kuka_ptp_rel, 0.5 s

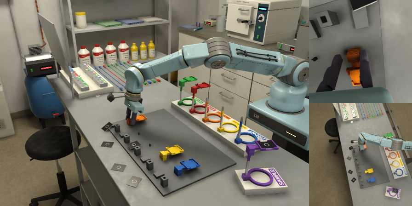R joints 7 70 -42 58 37 67 111, 727 -273 36, 25 0 -97, 0 -100 0, 36. Torso joints 579. Base. Camera 1141 680 612, -45 -78 -44, -87 50 -1

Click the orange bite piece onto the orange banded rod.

PTP_REL {A1 0.03, A2 0.41, A3 0.19, A4 0.05, A5 0.35, A6 -0.58, A7 0.00}
GRIP(0.8)
